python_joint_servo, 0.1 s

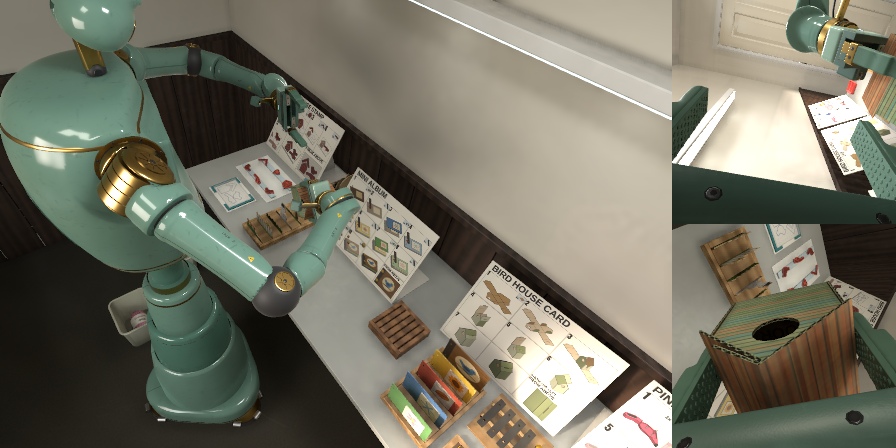R joints 48 52 -62 100 -87 67 8, 414 -134 1205, -2 80 -60, 0 60 80, 91. L joints 68 40 -80 98 -23 38 -15, 449 -11 1372, 2 -100 0, 1 0 -100, 110. Torso joints 606. Base. Camera 59 -878 1981, 36 59 -72, 89 -46 6
right.servo_j([0.844, 0.914, -1.084, 1.750, -1.521, 1.166, 0.140])
right.gripper.move(0.091)
left.servo_j([1.184, 0.702, -1.399, 1.705, -0.401, 0.657, -0.266])
left.gripper.move(0.110)
torso.move(0.606)
base.move(0.000, 0.000, 0.000)

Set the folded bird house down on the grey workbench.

right.servo_j([0.896, 0.872, -1.217, 1.745, -1.757, 1.163, 0.295])
right.gripper.move(0.090)
left.servo_j([1.184, 0.701, -1.399, 1.704, -0.401, 0.658, -0.266])
